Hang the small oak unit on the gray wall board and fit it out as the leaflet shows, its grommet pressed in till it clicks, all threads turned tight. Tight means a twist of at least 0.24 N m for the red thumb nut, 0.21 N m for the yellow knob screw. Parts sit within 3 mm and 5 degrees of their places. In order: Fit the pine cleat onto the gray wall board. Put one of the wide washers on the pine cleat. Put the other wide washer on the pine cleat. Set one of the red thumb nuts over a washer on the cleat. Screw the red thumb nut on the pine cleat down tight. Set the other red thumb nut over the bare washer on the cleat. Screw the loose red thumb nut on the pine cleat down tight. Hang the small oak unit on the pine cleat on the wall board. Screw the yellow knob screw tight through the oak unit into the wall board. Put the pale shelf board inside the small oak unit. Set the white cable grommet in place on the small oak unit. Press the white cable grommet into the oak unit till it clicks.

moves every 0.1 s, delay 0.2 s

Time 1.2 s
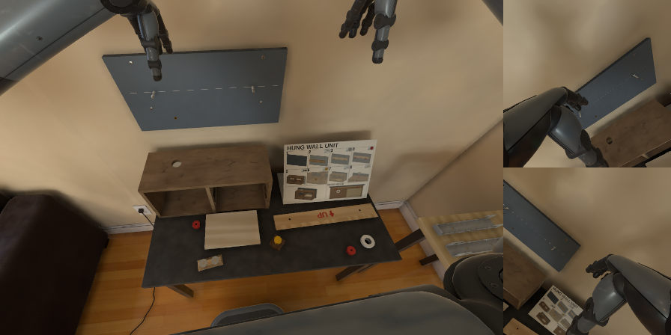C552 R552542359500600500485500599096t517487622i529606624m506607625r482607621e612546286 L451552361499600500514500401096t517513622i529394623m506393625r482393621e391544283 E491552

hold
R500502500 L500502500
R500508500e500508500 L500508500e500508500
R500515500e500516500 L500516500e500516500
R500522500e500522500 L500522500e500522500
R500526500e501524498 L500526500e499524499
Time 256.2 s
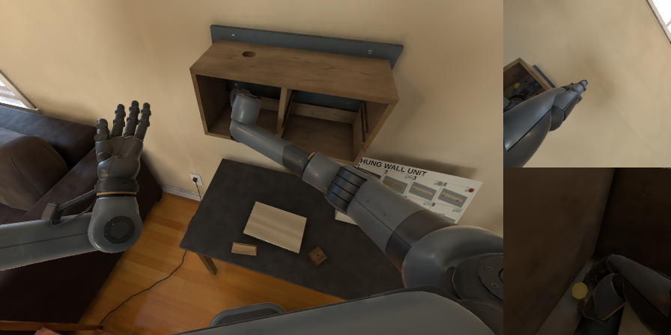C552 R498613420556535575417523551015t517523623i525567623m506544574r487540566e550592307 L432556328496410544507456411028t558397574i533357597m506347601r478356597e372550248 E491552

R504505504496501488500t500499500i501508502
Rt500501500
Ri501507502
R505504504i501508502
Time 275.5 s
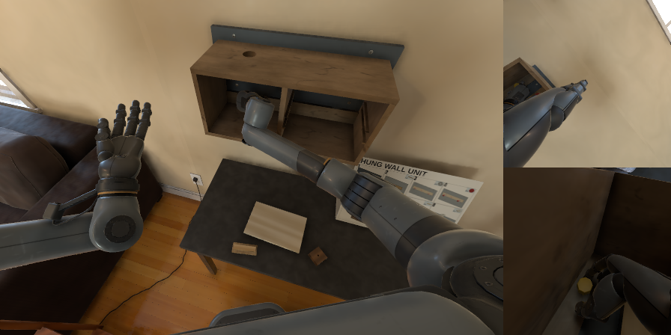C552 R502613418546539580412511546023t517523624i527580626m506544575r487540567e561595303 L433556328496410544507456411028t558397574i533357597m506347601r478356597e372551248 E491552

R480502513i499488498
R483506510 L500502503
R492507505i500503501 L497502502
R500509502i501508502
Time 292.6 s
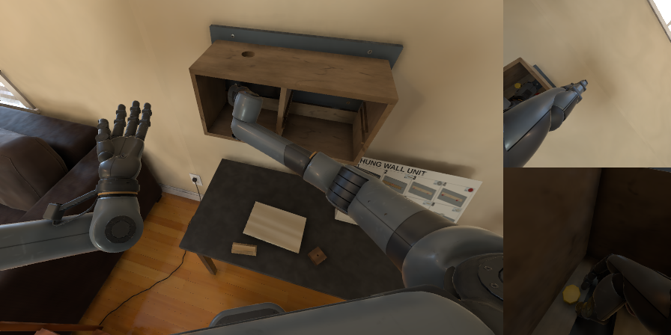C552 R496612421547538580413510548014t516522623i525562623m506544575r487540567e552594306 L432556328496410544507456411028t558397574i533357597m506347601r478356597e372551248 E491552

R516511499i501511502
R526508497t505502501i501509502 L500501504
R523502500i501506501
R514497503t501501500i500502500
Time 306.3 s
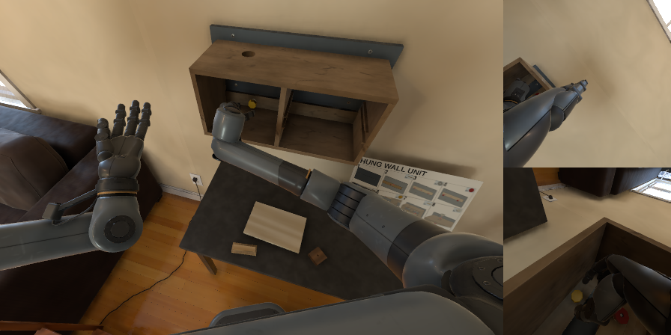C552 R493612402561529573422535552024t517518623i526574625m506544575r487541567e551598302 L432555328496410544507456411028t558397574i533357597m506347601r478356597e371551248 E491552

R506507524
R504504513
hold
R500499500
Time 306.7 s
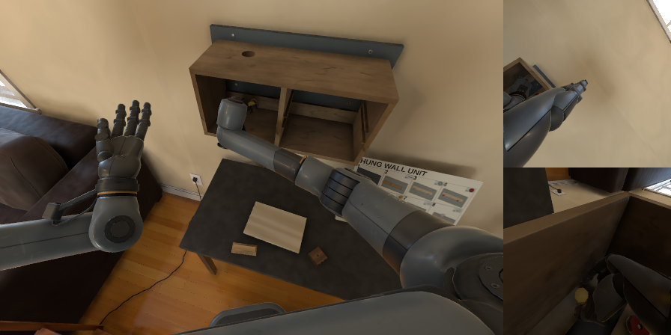C552 R496615412562528573423539551024t517518623i526574625m506544575r487541567e548594305 L432556328496410544507456411028t558397574i533357597m506347601r478356597e371551247 E491552

hold
R500500500
hold
hold
hold
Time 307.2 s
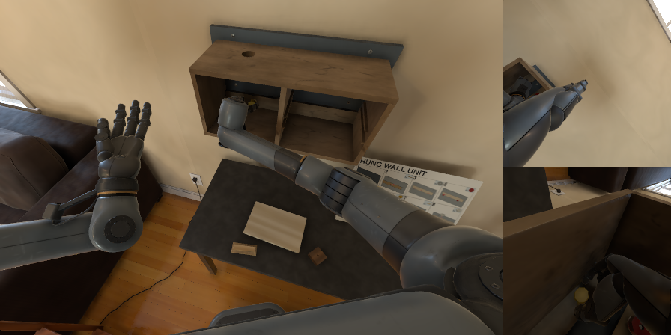C552 R496615413562528573423539550024t517518623i526574625m506544575r487541567e548594305 L432555328496410544507456411028t558397574i533357597m506347601r478356597e371551248 E491552

hold
R501500505t500501500i500498500
R503501511t500502500i500496500
R504501513t500510499i499490498m500500498r500500498
R504502511t500501500i500498500m500500501r500499500
R502500506t500500501i500502500m500500501
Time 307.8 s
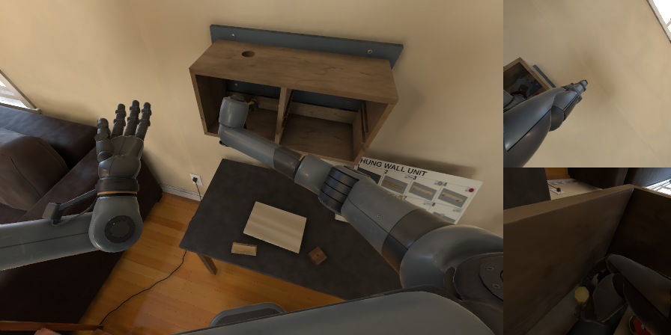C552 R497615416562528573423539550022t517519623i526572625m506544575r487541567e546592307 L432555328496410544507456411028t558397574i533357597m506347601r478356597e371551248 E491552

R501500502t500497501r500500501
Rt500499500i500503500
Ri500501500
hold
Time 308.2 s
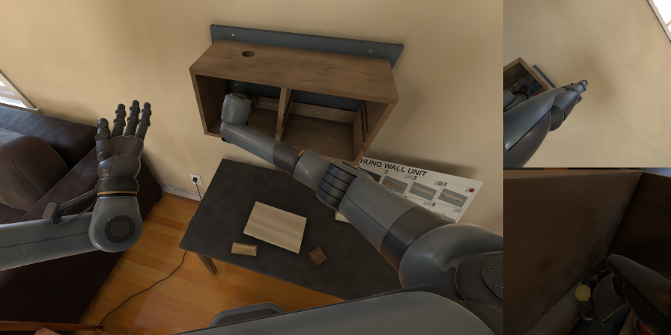C552 R497615418562528573423539550021t517521624i526572625m506544575r487540567e546591307 L432555328496410544507456411028t558397574i533357597m506347601r478356597e371551248 E491552

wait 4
R501501501
hold
hold
hold
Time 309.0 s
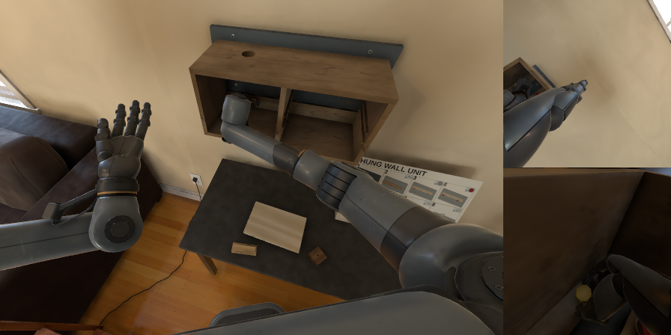C552 R498616418562528573423539550021t517521623i526572625m506544575r487540567e546591307 L432555328496410544507456411028t558397574i533357597m506347601r478356597e371551248 E491552

Rt500503500i500498500
Rt500505500i500496500
Ri500496500
Rt500499500i500496500
Ri500496500
Rt500506499i499495499m500500499
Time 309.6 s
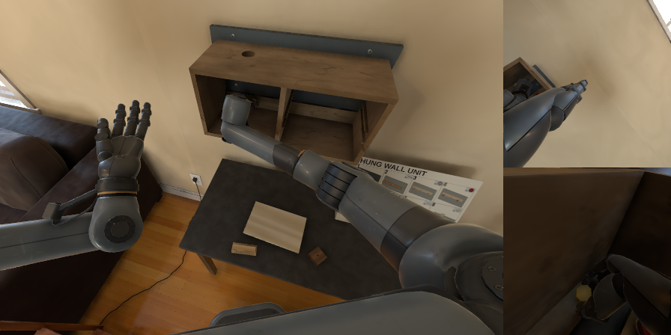C552 R498616418562528573423539550017t517522624i525568625m506544575r487540567e546591307 L432555328496410544507456411028t558397574i533357597m506347601r478356597e371551248 E491552

Rt502520496i499483495m500500497r500500497
Rt502522495i499482494
Rt502516496i499487496m500500497r500500497
Rt502517496i499485495m500500497r500500497
R499499500501501501500i498484495m500500497r500500497
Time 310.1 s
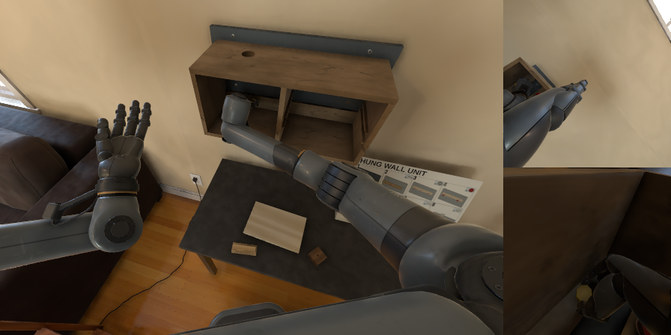C552 R498616418562528573423539550014t516525623i525567625m506544572r487540564e546591307 L432555328497410544507456411028t558397574i533357597m506347601r478356597e371551248 E491552

R500499500502501505500t502518495i498483494m500500497r500500497
R500498500503500509500t503519495m500500497r500500497
R501497499503500511500t503521494i498481493m500500497
R501497500503500512500t504523493i498479492m500500497r500501497
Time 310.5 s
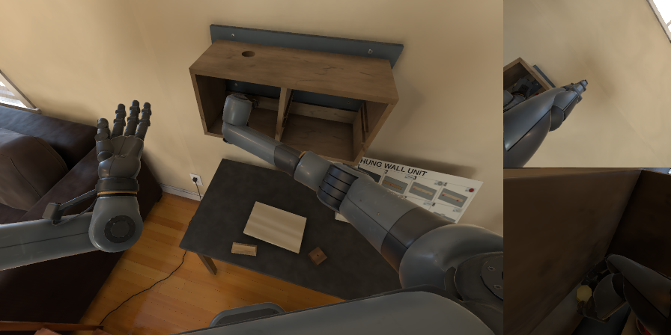C552 R498616418560531574421532552013t515525623i525566625m506544568r487541561e547592306 L432555328496410544507456411028t558397574i533357597m506347601r478356597e371551248 E491552

R500497500504500512500t506525492i498475490m500500497
R500497499504500511500t508528490i498472488m500500497r500501498
R500497500504499512500t509531489i498469486m500501498r500501499
R501497500504499512500t509532488i497468485r500501499
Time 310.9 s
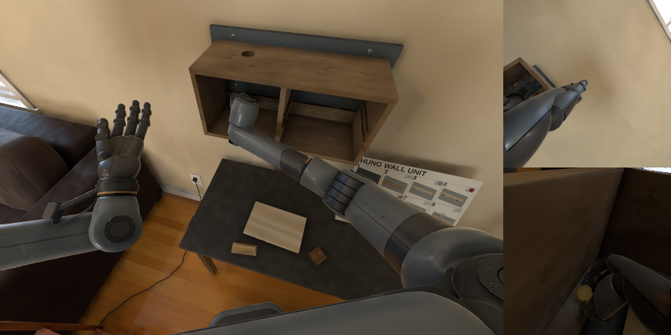C552 R498616418555538575417515553012t513527623i525567625m506544565r487541558e551595304 L432555328497410544507456411028t558397574i533357597m506347601r478356597e371551248 E491552

R501497500504500512500t510532488r500501499
R500497500504500512500t511531488
R500497500503500509500
R500497500502500506500
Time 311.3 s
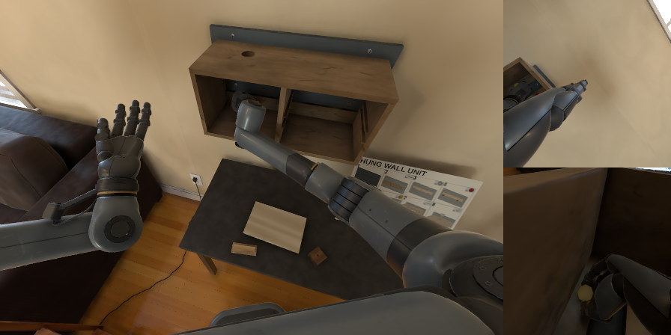C552 R498616418547543577415498553011t511528622i525566625m506545564r486543556e554599301 L432555328497410544507456411028t558397574i533357597m506347601r478356597e371551248 E491552

R500497500502500505500t513531488
R500497500502500505500
R500497500502500505500e504500499
R500497500502499504500t515531488
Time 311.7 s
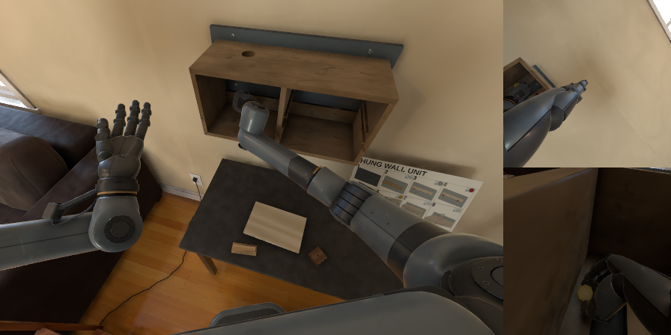C552 R499616418544545578416491553011t511528622i525566625m506545564r486543556e554600300 L432555328496410544507456411028t558397574i533357597m506347601r478356597e371551248 E491552

R500497500502499503500
hold
hold
hold
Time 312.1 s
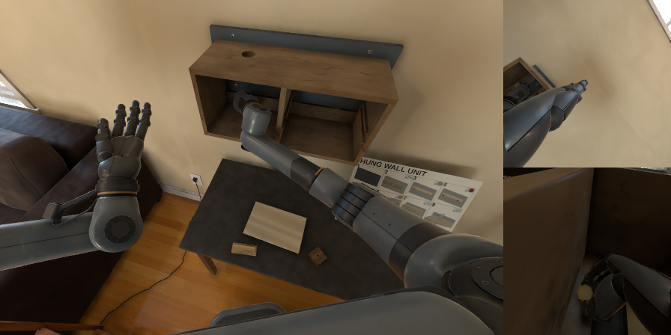C552 R499616418542545579416487553011t512528622i525566625m506545564r486543556e556600300 L432556328496410544507456411028t558397574i533357597m506347601r478356597e371551248 E491552

hold
hold
Rt515531488
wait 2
Rt516532487
hold
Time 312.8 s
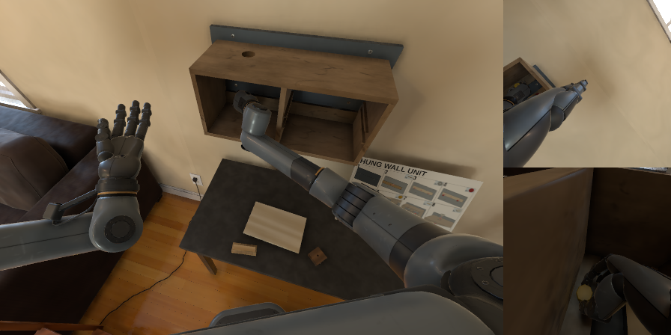C552 R499616418542545579416487552011t513528623i525566625m506545564r486543556e556600300 L432556328496410544507456411028t558397574i533357597m506347601r478356597e371551248 E491552

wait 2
Rt508517495i498483494
Rt499500500i500499500
Rt500499500i500501500
R500499500t500499500i500502500
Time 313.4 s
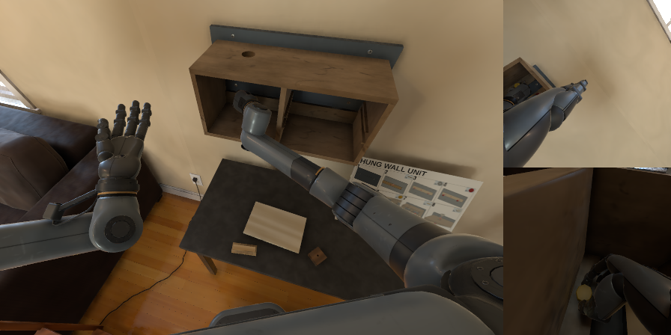C552 R498615418542545579416487552013t513526623i525567625m506545564r486543556e556600300 L432556328496410544507456411028t558397574i533357597m506347601r478356597e371551248 E491552

Rt501499500i500502500
Rt500499500i500502500
Rt502493500i501507500m500499504r500499504
Rt503492500m500500506r500499505
Rt503495500i500503500m500500506r500500506
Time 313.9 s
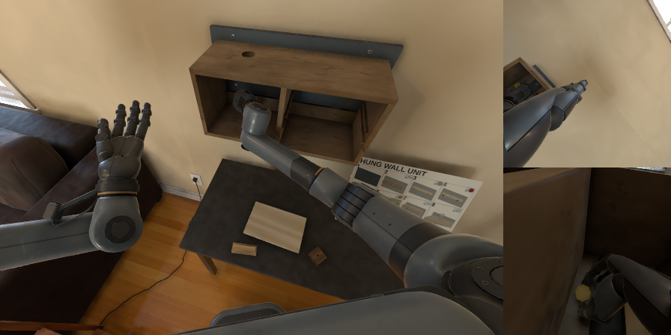C552 R498615418542545579416486552017t513524623i526570625m506545564r486543556e555600300 L432556328496410544507456411028t558397574i533357597m506347601r478356597e371551248 E491552

Rm500500506r500499505
R499499494t501501500m500499505r500499505
R496497484m500499504
R493495473
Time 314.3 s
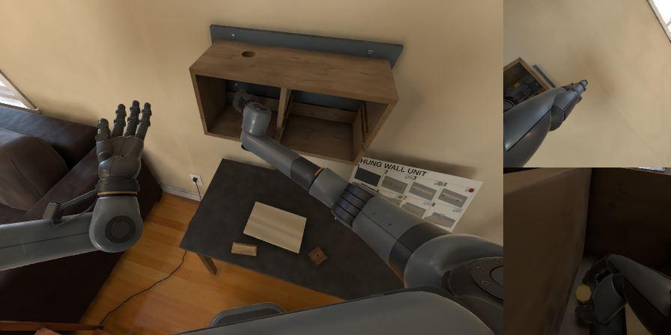C552 R498615418542545579416486552025t516518623i526574625m506544571r487541563e556601299 L432556328496410544507456411028t558397574i533357597m506347601r478356597e371551248 E491552

R490493464m500500501r500499501
R488492458m500500501
R487492453
R486492450
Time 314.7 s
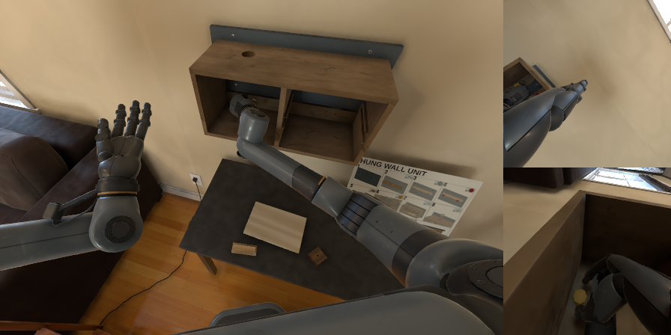C552 R495613405541545579416486552024t517518623i526574625m506544574r487540566e559606293 L432556328497410544507456411028t558397574i533357597m506347601r478356597e371551248 E491552

R485492449
R485493449
R485493448e498511483
R489494460
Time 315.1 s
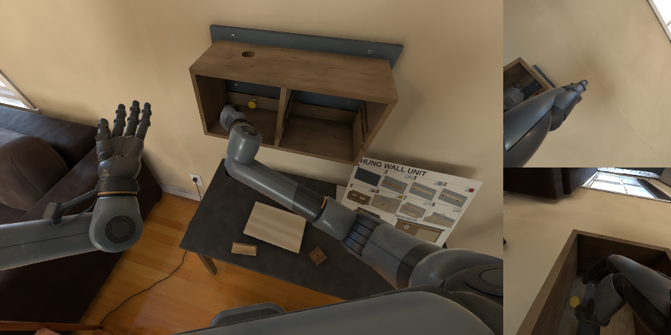C552 R489610383541545579416486552024t517518623i526574625m506544575r487540566e561613284 L432556328497410544507456411028t558397574i533357597m506347601r478356597e371551248 E491552

R495497482
R498499497
hold
hold
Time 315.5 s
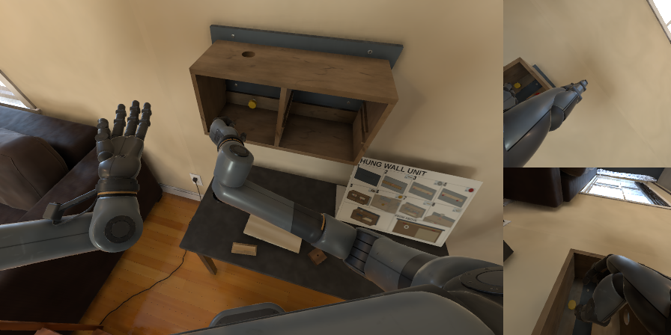C552 R485608370542545579416486552024t517518623i526574625m506544575r487540566e560615281 L432556328496410544507456411028t558397574i533357597m506347601r478356597e371551248 E491552

hold
B499500498
B491500488
B478501471
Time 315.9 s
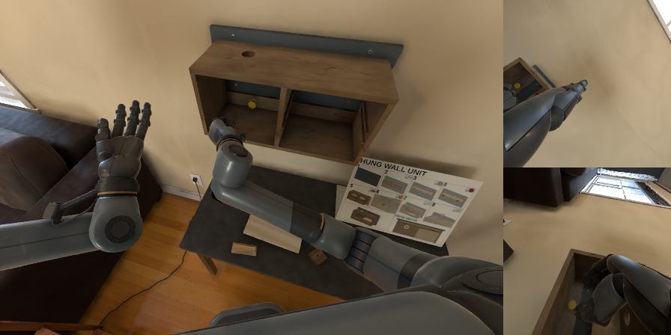C552 R485608370542545579416486552024t517518623i526574625m506544575r487540566e560615280 L432556328496410544507456411028t558397574i533357597m506347601r478356597e371551248 E491552

R503499497 B466501455
L505497494 B462502451
B466501457
R500500500500501500500 B479501473
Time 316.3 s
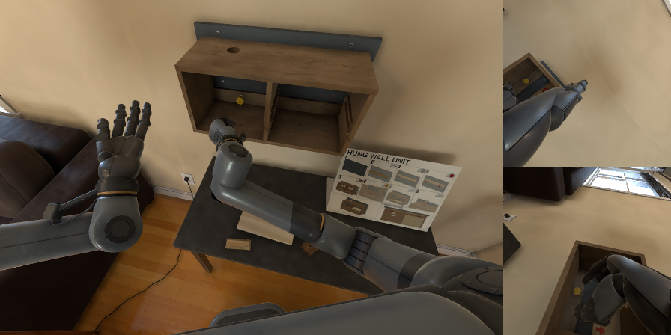C552 R485608370542545579416486553024t517518623i526574625m506544575r487540566e562615276 L432556328497410544507456411028t558397574i533357597m506347601r478356597e373551247 E491552

R496503505 L495503505 B492500490
R494504507 B498500491
B498500478
R502499499 B495500460
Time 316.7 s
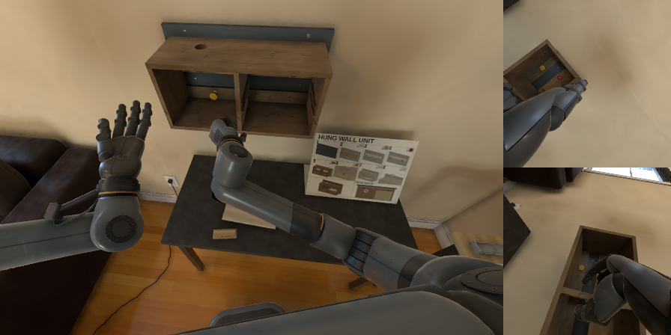C552 R485608370542545579416486553024t517518623i526574625m506544575r487540566e560615281 L432555328496410544508456411028t558397574i533357597m506347601r478356597e371551249 E491552

R506497496 B493501446
L505497497 B491501437
R502500500 B490501432
L499501502 B490501429
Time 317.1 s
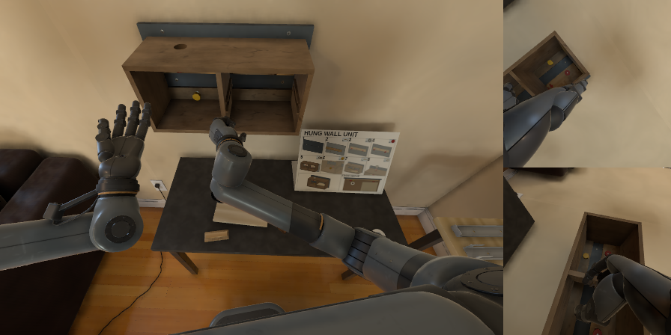C552 R485608370543545579417486553024t517518623i526574625m506544575r487540566e561615279 L432556328497410544508456411028t558397574i533357597m506347601r478356597e372551251 E491552

B490501427
L501499499500501500500 B490501428
L502499499 B491501433
L501500499500500500500 B492501441
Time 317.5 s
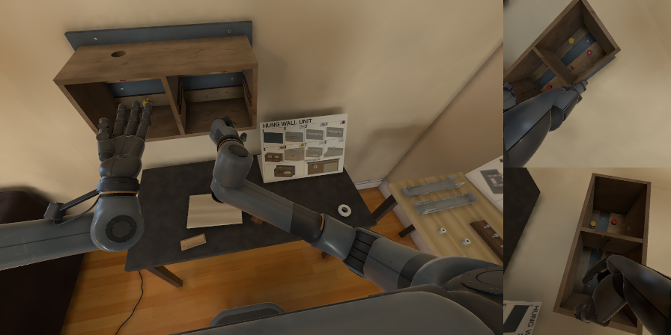C552 R486608370543545578416486553024t517518623i526574625m506544575r487540566e562615278 L433556328496410544507456411028t558397574i533357597m506347601r478356597e373551251 E491552

B493501452
L497500500 B495501464
R498500500 B497501479
R498500500 L499500499 B499500492
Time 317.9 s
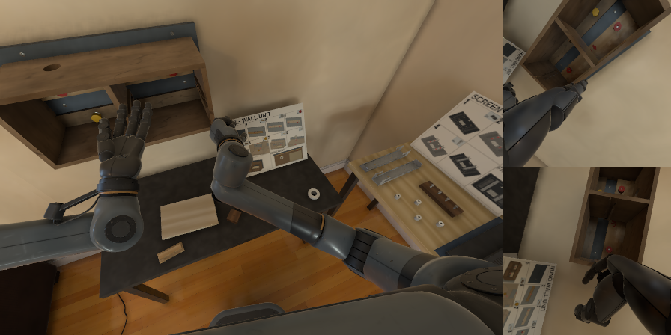C552 R485608370542545579416486553024t517518623i526574625m506544575r487540566e560615280 L433556328497410544507456411028t558397574i533357597m506347601r478356597e371551249 E491552

R498500500 L499500499
hold
hold
L500500500
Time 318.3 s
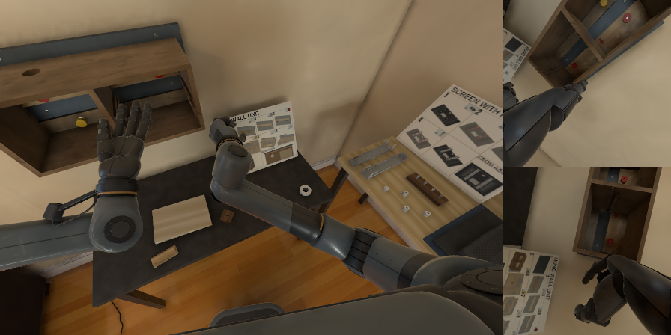C552 R485608370542545579416486553024t517518623i526574625m506544575r487540566e560615281 L432555328497410544507456411028t558397574i533357597m506347601r478356597e371551247 E491552

hold
hold
R500500500500499500500
hold
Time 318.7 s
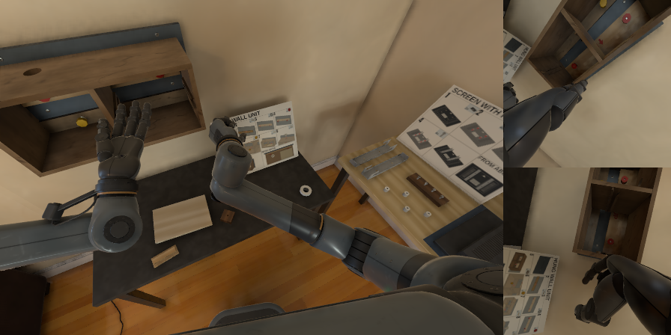C552 R485608370543545579416486553024t517518623i526574625m506544575r487540566e560615281 L432556328497410544507456411028t558397574i533357597m506347601r478356597e371551247 E491552

hold
E502499
E519494
E549485
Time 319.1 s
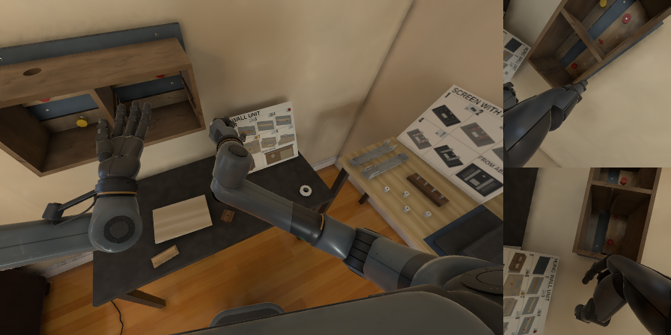C552 R485608370542545579416486553024t517518623i526574625m506544575r487540566e560615280 L433556328497410544507456411028t558397574i533357597m506347601r478356597e371551248 E491552

E580475
E600468
E600468
E579475
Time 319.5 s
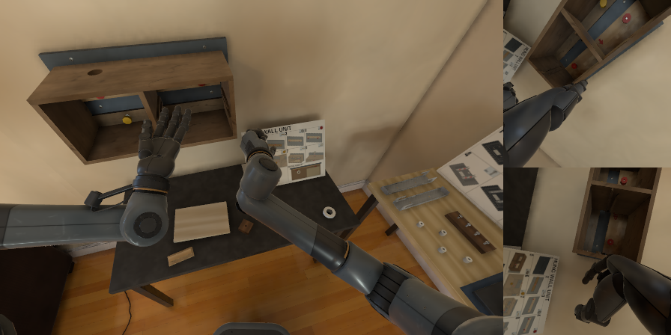C547 R525610367562545564434486574024t517518623i526574625m506544575r487540566e572617260 L462557341509410543482456412028t558397574i533357597m506347601r478356597e381552281 E507547

hold
hold
hold
hold
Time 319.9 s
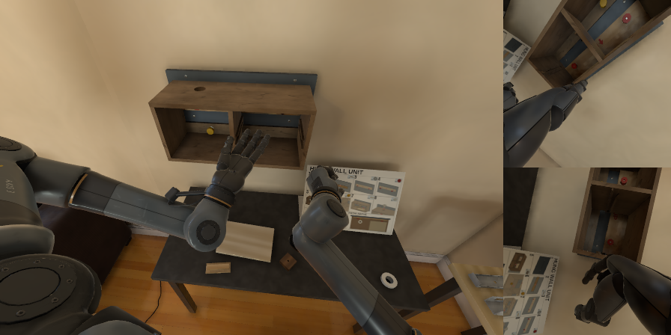C542 R560612354577545545456486589024t517518623i526574625m506544575r487540566e577618238 L493559346520410539459456420028t558397574i533357597m506347601r478356597e399554309 E523542

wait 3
Lt501501501i500501501
Lt514512507i499507508m500505505r501505505
Lt522538524i498519518m500515513r504537522
Lt509568541i497528522m500531520r508584512
